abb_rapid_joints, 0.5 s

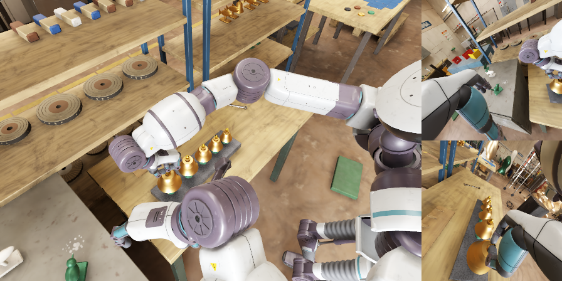R joints 126 -4 -108 57 -69 116 6, 751 103 175, 0 0 -100, -60 -80 0, 0, tips 25 43 133, 27 71 137, 8 54 81. L joints 107 74 -43 123 75 -103 54, 594 399 437, 0 -1 -100, -97 -24 0, 119, tips 21 14 152, 30 -130 154, 6 -130 154. Torso joints 435. Base. Camera 445 544 992, 20 -61 -77, -94 -34 3
T_ROB_R: MoveAbsJ [125.6,-4.0,-108.4,57.3,-69.4,115.6,5.5], vmax, fine, tool0;
T_ROB_R: g_MoveTo 0.0;
T_ROB_R: Set_thumb [25.0,43.1,133.2];
T_ROB_R: Set_index [26.9,70.6,136.5];
T_ROB_R: Set_middle [8.4,53.9,81.0];
T_ROB_L: MoveAbsJ [106.7,74.4,-42.8,122.9,75.0,-102.7,53.5], vmax, fine, tool0;
T_ROB_L: g_MoveTo 119.0;
T_ROB_L: Set_thumb [21.5,13.7,151.9];
T_ROB_L: Set_index [29.9,-129.6,153.6];
T_ROB_L: Set_middle [5.8,-130.1,154.5];
Set_torso [435.5];
Set_base [0.0,0.0,0.0];

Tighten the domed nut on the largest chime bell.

T_ROB_R: MoveAbsJ [124.6,-4.5,-108.1,52.8,-63.1,115.7,16.3], vmax, fine, tool0;
T_ROB_R: Set_thumb [27.0,63.0,122.5];
T_ROB_R: Set_index [31.9,49.6,121.5];
T_ROB_R: Set_middle [8.4,55.8,78.0];
T_ROB_L: MoveAbsJ [106.8,74.4,-42.7,122.9,75.1,-102.7,53.5], vmax, fine, tool0;
